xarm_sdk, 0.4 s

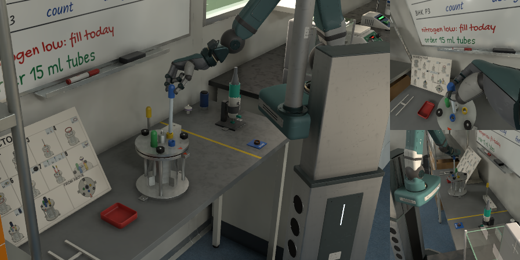R 106 503 362, -43 56 -71, 79 61 1, 7, tips 15 31 124, 16 61 125, 6 44 64. Base. Camera -1306 891 956, 85 -28 -45, -30 -95 2
arm.set_servo_cartesian([105.9, 503.5, 361.7, 179.4, -44.8, 128.2])
arm.set_gripper_position(63)
arm.move_thumb(15.0, 30.5, 124.0)
arm.move_index(15.8, 61.0, 125.2)
arm.move_middle(6.3, 44.3, 63.6)
base.move(0.0, 0.0, 0.0)

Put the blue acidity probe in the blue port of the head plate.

arm.set_servo_cartesian([91.8, 505.5, 348.6, 179.7, -45.3, 129.2])
arm.set_gripper_position(0)
arm.move_thumb(18.0, 43.5, 120.0)
arm.move_index(17.6, 48.8, 121.2)
arm.move_middle(6.3, 45.3, 62.6)
